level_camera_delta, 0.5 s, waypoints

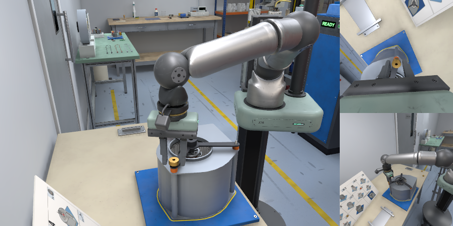R 2 385 561, 0 100 0, -99 0 15, 33. Base. Camera 586, -1 42 91, 100 2 0

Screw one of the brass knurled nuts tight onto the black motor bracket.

R499501500500366500500 B500500500
